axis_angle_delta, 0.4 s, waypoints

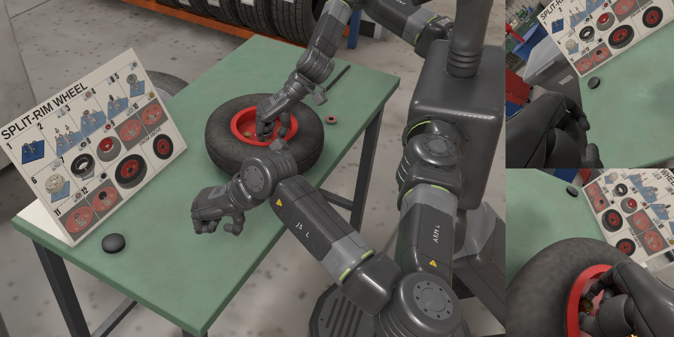R 415 24 83, 0 1 -100, 81 58 0, 8, tips 17 33 124, 15 68 126, 6 44 74, -10 40 66, -21 39 60. L 372 422 169, 0 0 -100, -100 0 0, 9, tips 18 -30 106, 18 -65 108, 6 -43 74, -10 -40 66, -22 -39 59. Base. Camera 43 1039 940, 29 -69 -66, -92 -39 0

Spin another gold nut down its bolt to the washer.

right position: 2.2 0.3 -0.1; rotation: -0.63 0.33 -0.70 0.3; gripper: 0.7; thumb: -0.2 -0.2 0.1; index: 0.0 -0.7 -0.2; middle: 0.0 0.0 0.0; ring: 0.0 0.0 0.0; little: 0.0 0.0 0.0
left position: 0.0 -0.2 0.1; rotation: 0.80 -0.57 -0.17 0.1; gripper: 1.0; thumb: 0.0 0.0 0.0; index: 0.0 0.1 0.0; middle: 0.0 0.0 0.0; ring: 0.0 0.0 -0.1; little: 0.0 0.0 -0.1
base: 0.0 0.0 -0.1
